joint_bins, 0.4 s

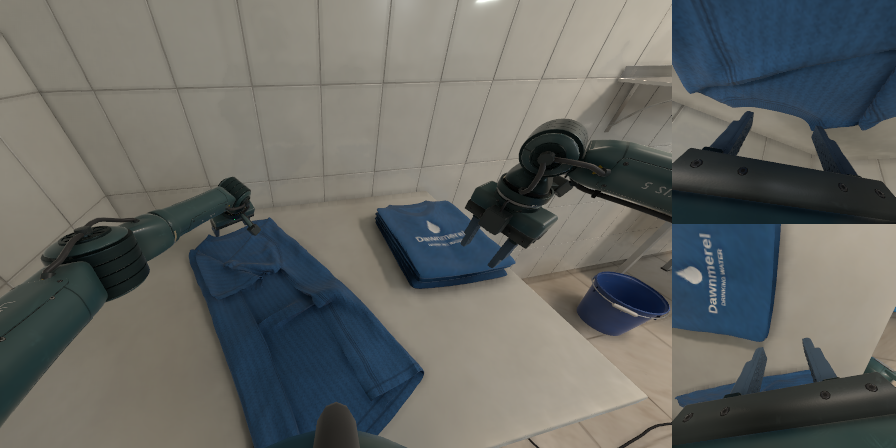R joints 97 61 -87 108 -89 91 106, 460 -277 990, 14 3 -99, -84 -53 -14, 50. L joints 78 19 -86 35 -130 64 69, 722 330 850, 43 39 -81, -67 74 1, 80. Torso joints 358. Base. Head 0 36. Camera 117 0 1301, 81 0 -59, 0 -100 0

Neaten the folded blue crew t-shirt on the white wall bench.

123 126 127 154 129 129 152 115 133 147 134 158 143 137 102 174 128 128 128 128 128 128
